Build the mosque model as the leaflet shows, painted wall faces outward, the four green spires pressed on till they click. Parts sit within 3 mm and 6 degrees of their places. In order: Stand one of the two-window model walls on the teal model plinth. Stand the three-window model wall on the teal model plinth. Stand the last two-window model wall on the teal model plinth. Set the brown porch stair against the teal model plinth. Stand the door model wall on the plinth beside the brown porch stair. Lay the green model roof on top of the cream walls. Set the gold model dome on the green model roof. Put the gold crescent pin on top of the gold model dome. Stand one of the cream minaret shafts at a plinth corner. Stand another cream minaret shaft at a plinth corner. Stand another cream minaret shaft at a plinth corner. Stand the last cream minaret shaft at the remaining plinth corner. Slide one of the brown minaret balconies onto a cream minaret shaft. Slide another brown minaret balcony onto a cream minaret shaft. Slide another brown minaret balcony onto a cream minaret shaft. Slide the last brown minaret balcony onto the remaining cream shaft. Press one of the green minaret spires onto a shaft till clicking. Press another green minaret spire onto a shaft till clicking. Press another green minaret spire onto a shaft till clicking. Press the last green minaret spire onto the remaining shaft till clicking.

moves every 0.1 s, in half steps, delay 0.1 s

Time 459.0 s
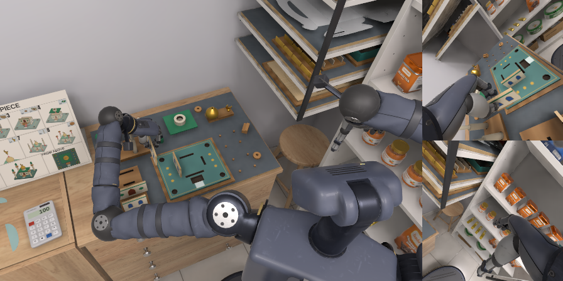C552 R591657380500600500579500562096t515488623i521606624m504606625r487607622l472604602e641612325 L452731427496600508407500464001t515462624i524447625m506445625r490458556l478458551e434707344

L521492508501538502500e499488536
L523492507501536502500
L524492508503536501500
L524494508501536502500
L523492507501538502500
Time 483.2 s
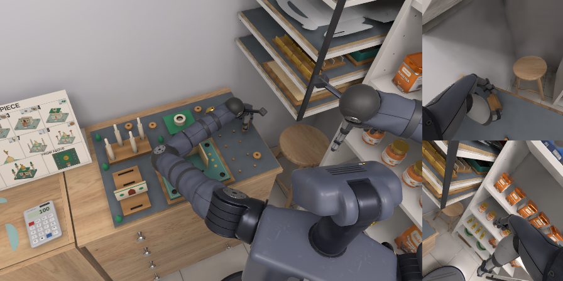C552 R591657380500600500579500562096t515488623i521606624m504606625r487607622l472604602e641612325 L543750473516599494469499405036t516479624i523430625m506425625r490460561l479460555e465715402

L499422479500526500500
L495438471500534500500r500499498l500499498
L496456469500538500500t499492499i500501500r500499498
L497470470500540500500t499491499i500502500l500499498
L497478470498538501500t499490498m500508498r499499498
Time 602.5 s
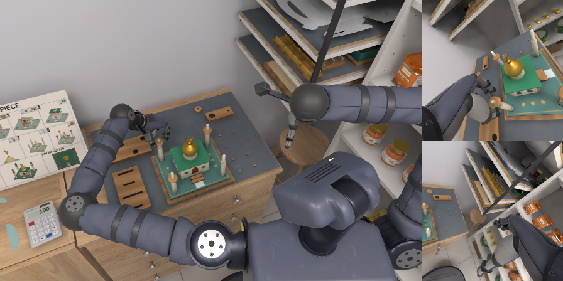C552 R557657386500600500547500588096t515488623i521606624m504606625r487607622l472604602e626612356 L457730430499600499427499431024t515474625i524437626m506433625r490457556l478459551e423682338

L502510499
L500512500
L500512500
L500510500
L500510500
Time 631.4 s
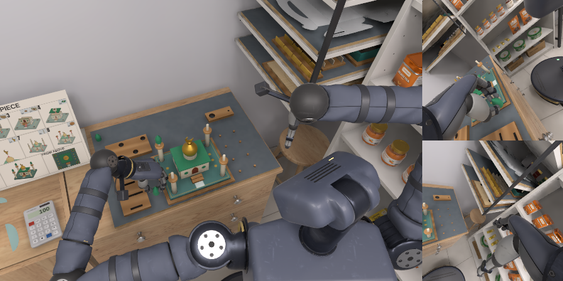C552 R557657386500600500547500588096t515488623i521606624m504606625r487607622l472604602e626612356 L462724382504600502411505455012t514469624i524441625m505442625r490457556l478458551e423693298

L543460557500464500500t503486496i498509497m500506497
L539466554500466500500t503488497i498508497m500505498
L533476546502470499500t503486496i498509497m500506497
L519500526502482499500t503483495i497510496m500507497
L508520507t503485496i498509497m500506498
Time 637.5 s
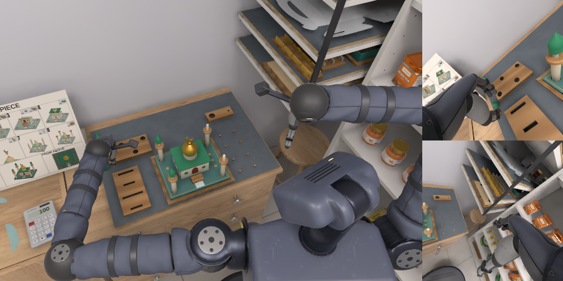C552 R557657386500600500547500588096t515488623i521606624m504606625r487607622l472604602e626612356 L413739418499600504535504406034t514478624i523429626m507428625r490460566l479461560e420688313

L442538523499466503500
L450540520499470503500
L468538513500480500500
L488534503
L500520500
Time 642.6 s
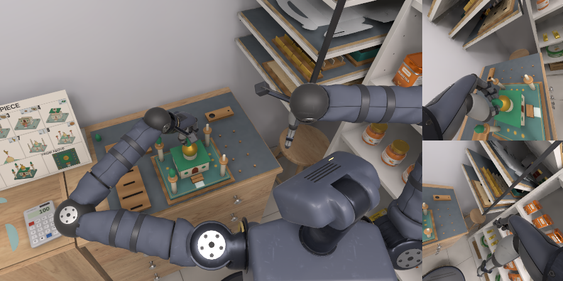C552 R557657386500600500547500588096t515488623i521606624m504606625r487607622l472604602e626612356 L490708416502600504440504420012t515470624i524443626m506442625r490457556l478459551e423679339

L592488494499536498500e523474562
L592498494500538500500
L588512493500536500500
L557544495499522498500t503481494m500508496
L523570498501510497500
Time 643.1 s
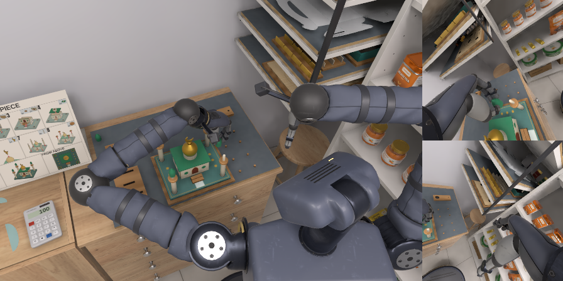C552 R558657386500600500547500588096t515488623i521606624m504606625r487607622l472604602e626612356 L515710414503600503417504445012t515470624i524443626m506442625r490457556l478459551e429676355

L504566498
L499544498
L499520498
L500506500
hold
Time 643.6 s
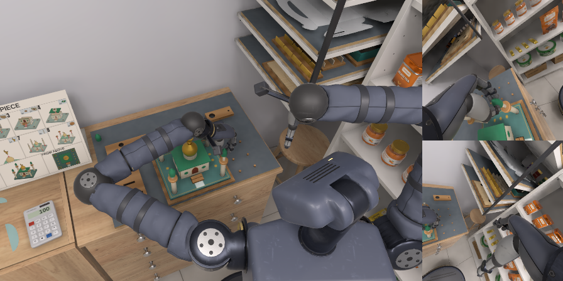C552 R557657386500600500547500588096t515488623i521606624m504606625r487607622l472604602e626612356 L515720414504600503416505446012t515470624i524443626m506442625r490457556l478459551e428680354

hold
hold
L500500500497500499500
L501500502
L501502502496500500500
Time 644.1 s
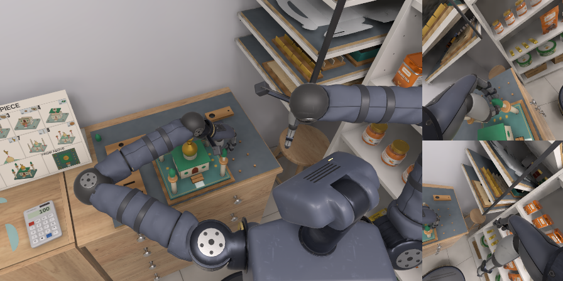C552 R557657386500600500547500588096t515488623i521606624m504606625r487607622l472604602e626612356 L515720414505600502416505446012t515470624i524443626m506442625r490457556l478459551e428680355

L501502502496500500500
L501504502497500499500
L501508502t504481494i497512496
L500510500
L500510500
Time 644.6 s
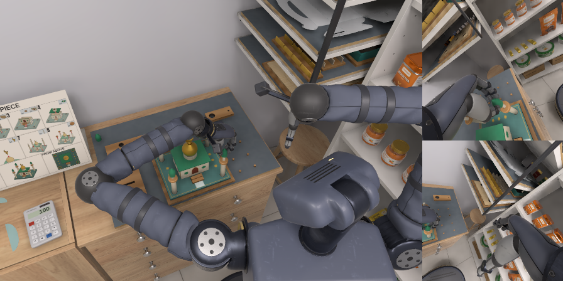C552 R557657386500600500547500588096t515488623i521606624m504606625r487607622l472604602e626612356 L516722415505600500416504446012t515470624i524443626m506442625r490457556l478459551e429680355

L500512500
L500512500
L500512500
L499512498
L499516498i497512495m500507497
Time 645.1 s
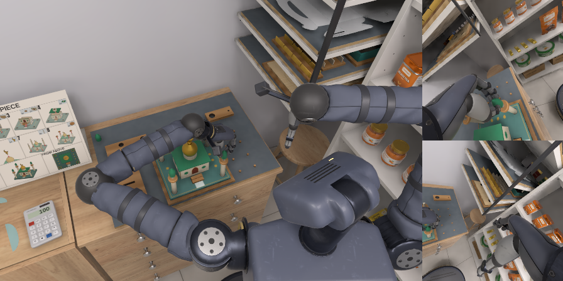C552 R557657386500600500547500588096t515488623i521606624m504606625r487607622l472604602e626612356 L516724415505600500416505446013t516470624i524443626m506442625r490457556l478459551e429681355

L500520500
L498522501
hold
Lt501481494i499510496m499508496
hold
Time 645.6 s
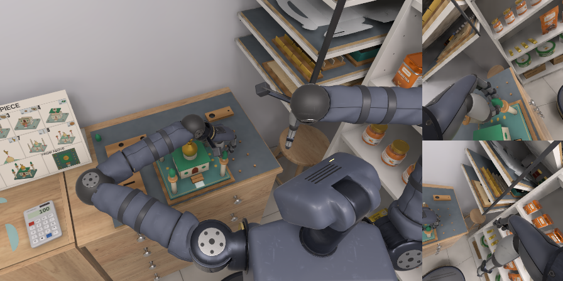C552 R557657385500600500547500588096t515488623i521606624m504606625r487607622l472604602e626612356 L516725415505600501416505446012t515470624i525442625m505442625r490457556l478459551e429681355

hold
L497512499
L497504499t501482495m500508497e499494498
L498500501t501491498i499505499m500504499e499492498
L500502500t500501500i500499500m500500499
Lt500502500i500498500m500498500
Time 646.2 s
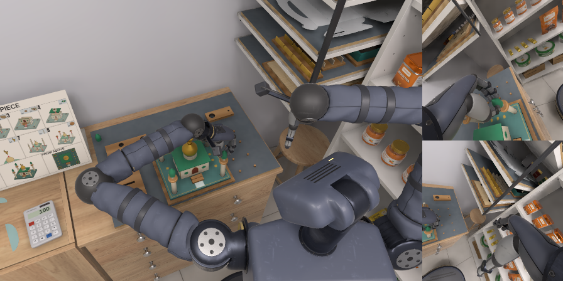C552 R557657386500600500547500588096t515488623i521606624m504606625r487607622l472604602e626612356 L516724415505600500416504446015t515471624i525441626m506441625r490457556l478459551e429680355

Lt500502500i500497500m500497500
Lt500503500i500496500m500496500
L500500500t500508500i500488500m500489500r500502502l500501502
Lt500507500i499490500r500503504l501503503
Lt500502500r500502506l500502505
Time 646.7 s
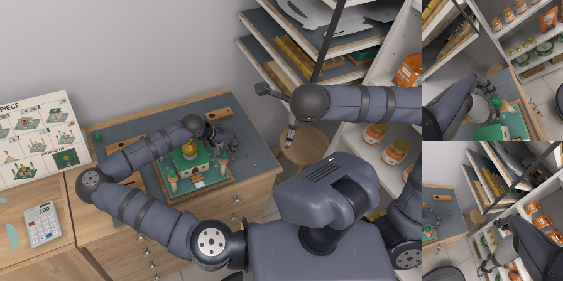C552 R557657386500600500547500588096t515488623i521606624m504606625r487607622l472604602e626612356 L516725414505600500416504446034t515479624i524430626m506430625r490459559l479461554e429680355

Lr500501505
Ll500500502
L500488500r500500502l501500502
L500470500r500500502
L495444504500498500500r500500502l501500502
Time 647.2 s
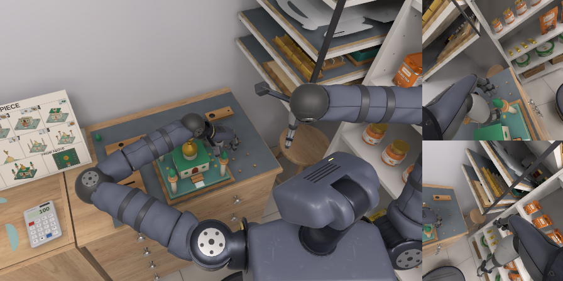C552 R557657386500600500547500588096t515488623i521606624m504606625r487607622l472604602e626612356 L515720415505600500416504445034t515477624i524429626m506429625r490460564l479461558e429680355

L491420509500496500500r500500502l500500502
L471414518501490502500
L444428531504480503500
L421456544504474505500e491488476
L409488550504470505500e490496474
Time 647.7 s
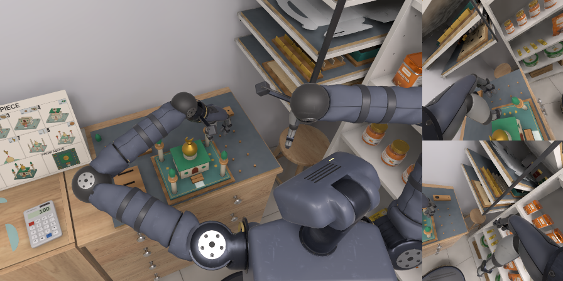C552 R557657386500600500547500588096t515488623i521606624m504606625r487607622l472604602e626612356 L504703421503600502424504435034t515477625i524429626m506429625r490460566l478461560e428675352

L407512551504468505500
L409526550505468506500
L409534550505470506500
L410538548503470507500
L409540546503468507500
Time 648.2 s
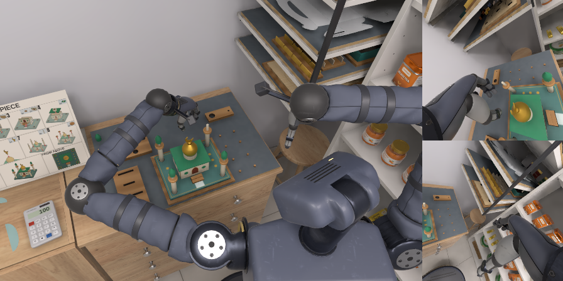C552 R557657386500600500547500588096t515488623i521606624m504606625r487607622l472604602e626612356 L478710435497600506446503416034t515477624i524429626m506429625r490460566l478461560e425678346

L410540543503468507500
L408540540504470509500
L405540537504470509500e497506495
L403540533503468507500e498504496
L404538531503468507500e500504500
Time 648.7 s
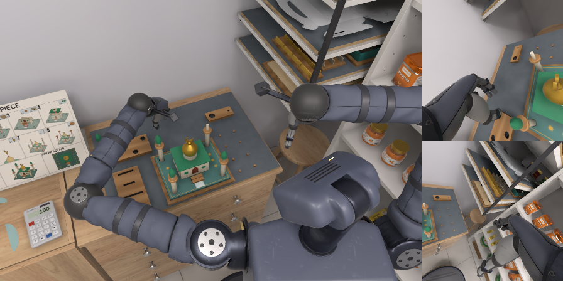C552 R557657386500600500547500588096t515488623i521606624m504606625r487607622l472604602e626612356 L452721446489599506473503404034t515477624i524429626m506429625r490460566l478461560e424681345

L403538529503470507500e501504502
L402536527502470508500
L402538522502470508500
L401540521502470508500
L400538519502468508500
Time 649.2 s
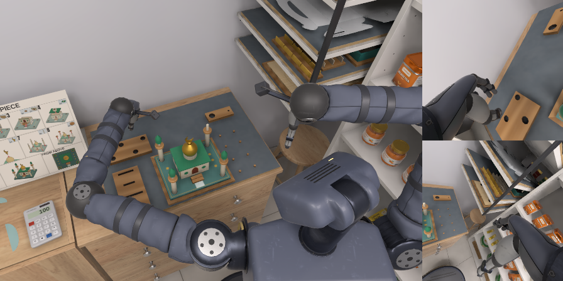C552 R557657386500600500547500588096t515488623i521606624m504606625r487607622l472604602e626612356 L425731452481598503501503400034t515477624i524429626m506429625r490460566l478461560e425683347

L401538516500468509500
L401538516500470509500
L401540516500470509500
L404540517500470509500e523508549
L410540516499472507500
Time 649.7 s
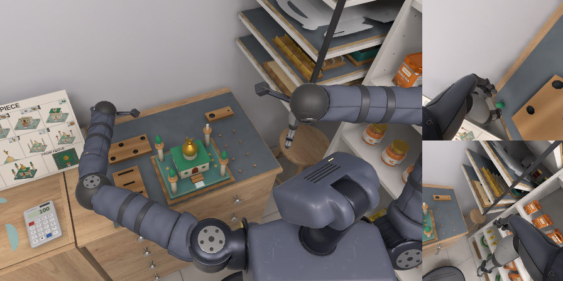C552 R557657386500600500547500588096t515488623i521606624m504606625r487607622l472604602e626612356 L397742456474597495530503405034t515477624i524429626m506429625r490460566l478461560e429686357

L435538513500480504500
L469538506
L492526502501498502500
L500510500
hold
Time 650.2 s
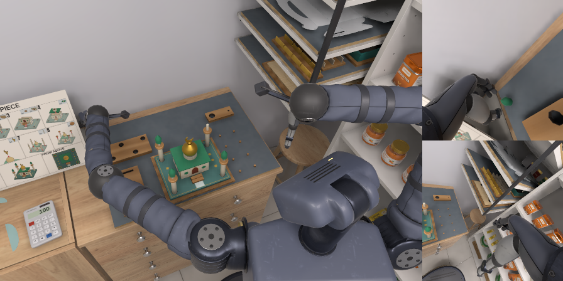C552 R557657386500600500547500588096t515488623i521606624m504606625r487607622l472604602e626612356 L388750457473596493539504408034t515477624i524429626m506429625r490460566l478461560e433689363

hold
L501500502
hold
L500504500
L504520503501500502500
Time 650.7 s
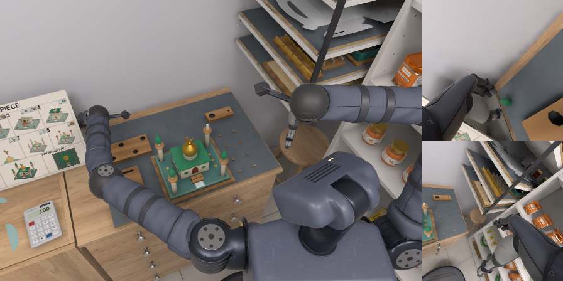C552 R557657386500600500547500588096t515488623i521606624m504606625r487607622l472604602e626612356 L388751457473596493539504408034t515477624i524429626m506429625r490460566l478461560e433689363

L506534504503500501500
L504538503
L500532500
L500516500
hold
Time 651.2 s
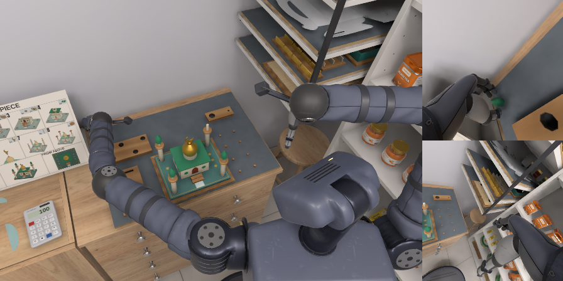C552 R557657386500600500547500588096t515488623i521606624m504606625r487607622l472604602e626612356 L388758458472596494539505408034t515477624i524429626m506429625r490460566l478461560e434693364

hold
L502500499t500495500i500506500m501504501
hold
Lt500495500i500506500m500505500
Lt500495500i500507500m500506500
Lt500496500i500506500m500506500
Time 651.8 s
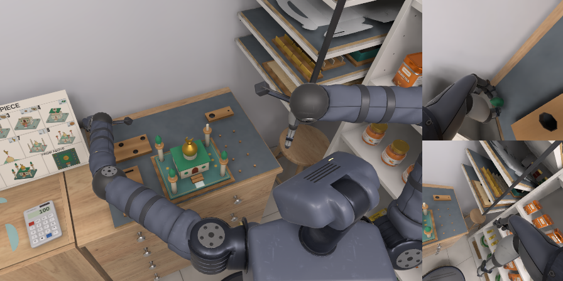C552 R557657386500600500547500588096t515488623i521606624m504606625r487607622l472604602e626612356 L389758458472596494539505408022t515472625i524435626m506434626r490460566l478461560e434693364

Lt500496500i500507500m500506500
Lt500501499i499501499m500506499
Lm500506500
Lt501493498i499506498m500502499
Lt501485497i499509498m500502498r500500498l500499498
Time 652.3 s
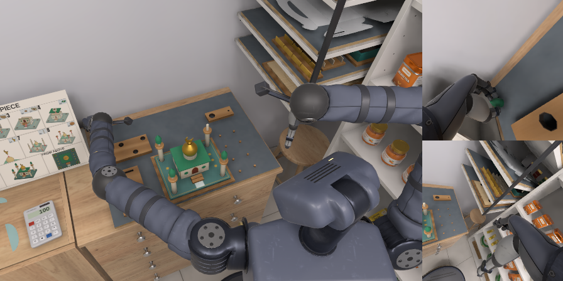C552 R557657386500600500547500588096t515488623i521606624m504606625r487607622l472604602e626612356 L389758458472596494539505408017t515473624i524440625m506442626r490460566l478461560e434693364

L500496500t501482496i499510498m500504497r500500497l501500497
L503482501r500500497l501499497
L511468499500502500500t502485496m499506497r500500497l501499497
L540460496500510500500r500500497
L570460493500516500500i498510497r500500497l500500498e476470463
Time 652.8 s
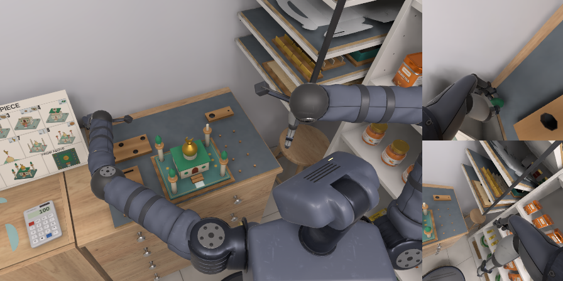C552 R557657386500600500547500588096t515488623i521606624m504606625r487607622l472604602e626612356 L390754458472596494537505407014t514470624i525440626m506441625r490460562l479460555e432690361

L591460492500520500500
L603462488500522500500t503484495i497511496r500499497l500500498
L608464490500524500500t503482494i497512495m500506497l500499498
L607466491499524498500t503480494i497513495m500507497r500499498l500499498
L607466491497524499500r500499498
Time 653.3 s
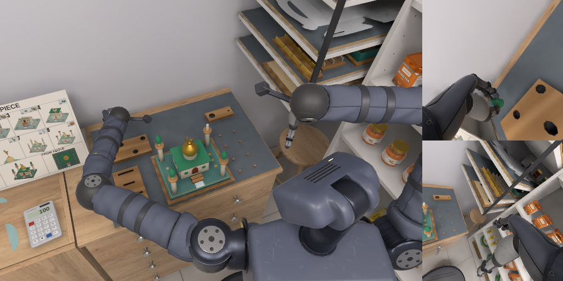C552 R557657386500600500547500588096t515488623i521606624m504606625r487607622l472604602e626612356 L417743456471596501518506402013t515469624i524441626m506442625r490459558l479459552e427685352

L606466489497524499500l500499499e498486496
L608464490499524498500r499499499e501484502
L607464491499524498500e503486507
L607466491499524498500e506490513
L607466491500524500500e507488514
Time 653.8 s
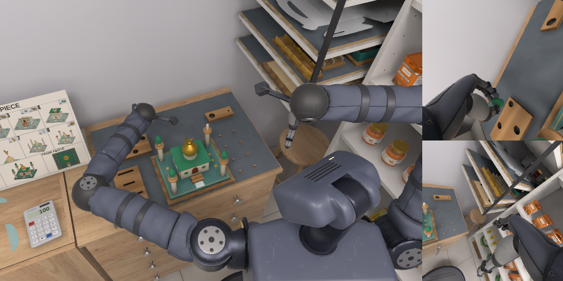C552 R557657386500600500547500588096t515488623i521606624m504606625r487607622l472604602e626611356 L448733453472596507493505400013t514469624i524441626m506442625r490458556l478458551e427682352

Re500506496 L606466489500524500500t503486496i498511496m500504499r500499499e512484521
L606464489499524498500
L606464489497524499500
L605464492500522500500
L605466492500522500500
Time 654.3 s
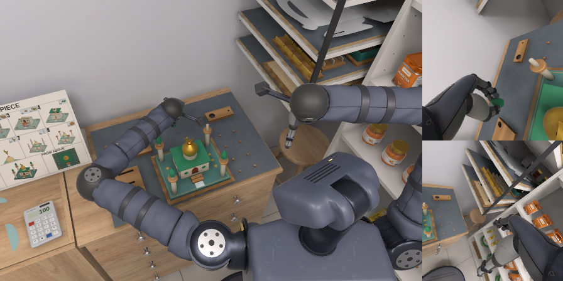C552 R557657386500600500547500588096t515488623i521606624m504606625r487607622l472604602e626612356 L474724451474596512473505404013t515469625i525441626m506442625r490457556l478458551e431678360

L605466492499524498500e527476538
L599472490499522498500e529474537
L585480492500520500500
L551504495
L517524498499504498500
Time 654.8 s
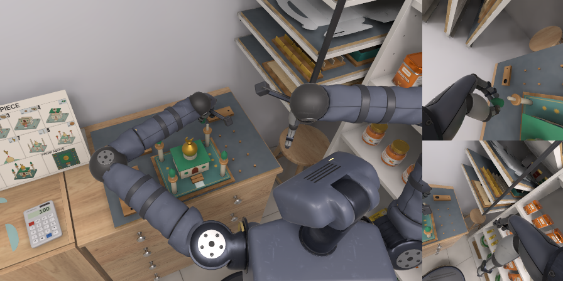C552 R557657386500600500547500588096t515488623i521606624m504606625r487607622l472604602e626612356 L500717450477596517455505411013t515469625i525441626m506442625r490457556l478458551e438674369

L500520500
hold
Lt503486496i497512495
L502500499
hold
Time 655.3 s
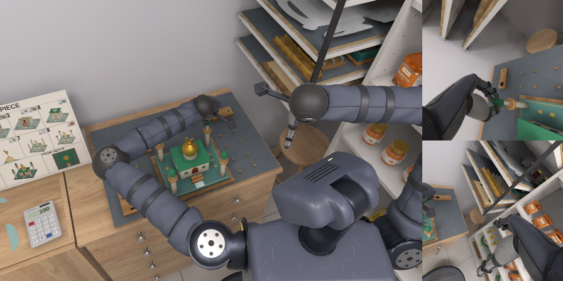C552 R557657386500600500547500588096t515488623i521606624m504606625r487607622l472604602e626612356 L501720449478596517454505411013t515470625i525441626m506442625r490457556l478458551e438675369

hold
L499500498501500497500
L499500498500500496500
L501498497500500496500
L501498497500500496500
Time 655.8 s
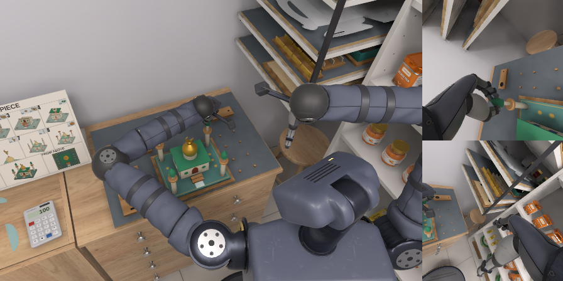C552 R557657386500600500547500588096t515488623i521606624m504606625r487607622l472604602e626612356 L501721449480596517454506411013t515470625i524441626m506442625r490457556l478458551e437675368

L501500497500500496500
L500504500500500496500
L500506500500500496500
L499508498501500497500
L499510498
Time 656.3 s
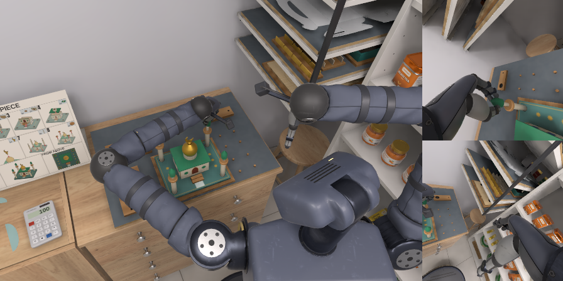C552 R557657386500600500547500588096t515488623i521606624m504606625r487607622l472604602e626612356 L501721449484597517455508411013t515470625i524441626m506442625r490457556l478458551e436676367

L500512500
L502512499
L502510499
L500510500
L500512500i497512496m500503499
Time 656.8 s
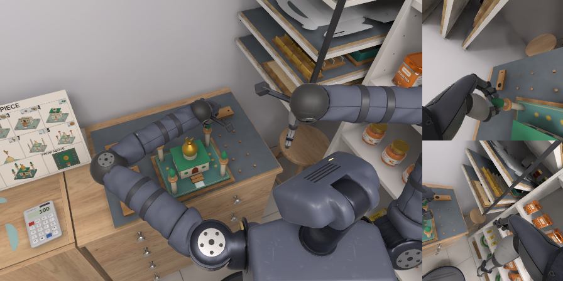C552 R557657386500600500547500588096t515488623i521606624m504606625r487607622l472604602e626612356 L501724449484597518455509411013t515470625i524441626m506442625r490457556l478458551e436678367

L500516500t503484496
L500520500t504482494i497513495m500504498
L498520501t504480494i497515495m500505498
L497520499
hold
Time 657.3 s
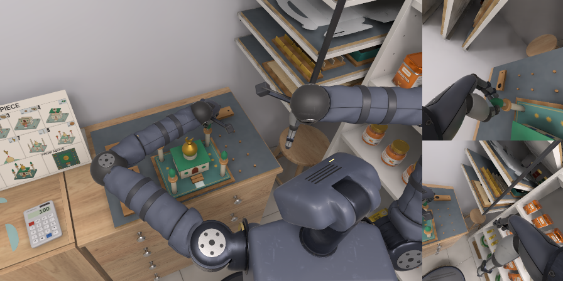C552 R557657385500600501547500588096t515488623i521606624m504606625r487607622l472604602e626612356 L502724449484597519455510411013t514469624i524441626m506442625r490457556l478458551e436678367

Lt505481494
hold
L496510502
L496502502t504484496i498512496m500504499
L498502501t501494499i499505499m500502500
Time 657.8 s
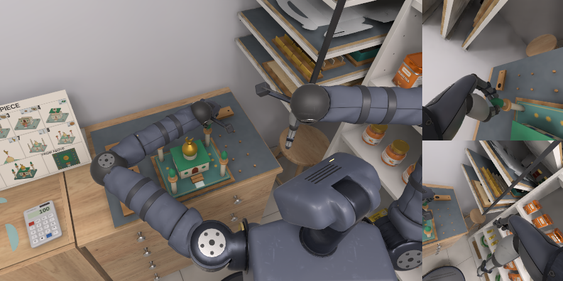C552 R557657386500600500547500588096t515488623i521606624m504606625r487607622l472604602e626612356 L501724449484597518455509411013t514470624i524441626m506442625r490457556l478458551e436678367

Lt500501500i500499500m500499500
L499502498t500502500i500498500m500498500
Lt500503499i500497499m500496499
Lt500503500i499496500m500496500
Lt500508500i499488499m500490500r500501502l500500502
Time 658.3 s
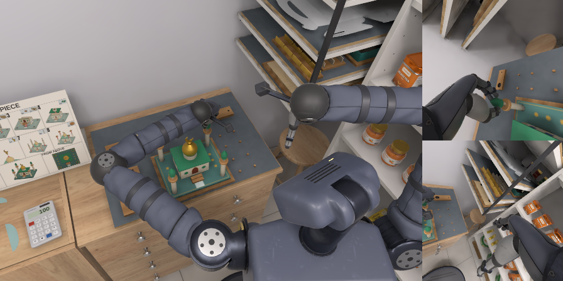C552 R557657386500600500547500588096t515488623i521606624m504606625r487607622l472604602e626612356 L501725449484597518455508411021t514473624i524437626m506438625r490457556l478458551e436678367

Lt501505500i500491499r500502506l501502505
Lt501502500r500501504l501503504
Li500499500r500501506l501502504
L500498500r500501505l500500503
L501484502i500501500l500500503
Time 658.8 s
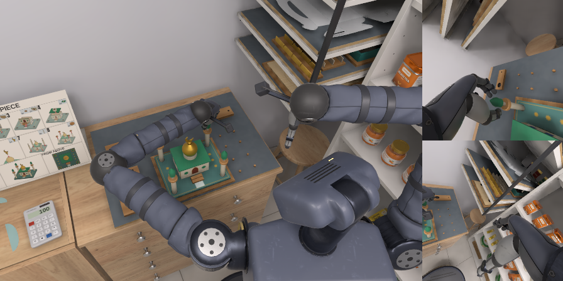C552 R557657386500600500547500588096t515488623i521606624m504606625r487607622l472604602e626612356 L501724449484597518455508411034t515478625i523429625m506429625r490460564l478460558e436678367

L503466501r500500502
L508440498499498498500r500500501e508468503
L514420498497494499500l501500501
L539422494496486495500
L570438489492478493500
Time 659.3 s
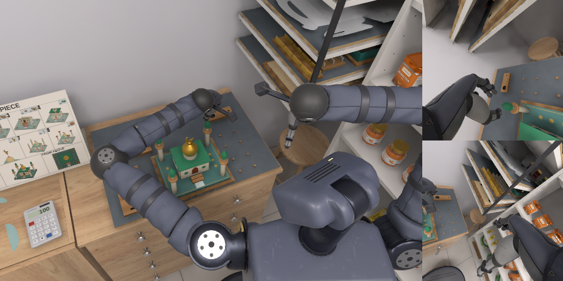C552 R557657386500600500547500588096t515488623i521606624m504606625r487607622l472604602e626612356 L505709448485598515459508409033t515478625i524429625m506429625r490460566l479461559e439670369

L586458485491470491500
L592478485490468489500e567462552
L593488482490468489500e573464550
L593488482492468488500e576470548
L589488482494468487500e576476543
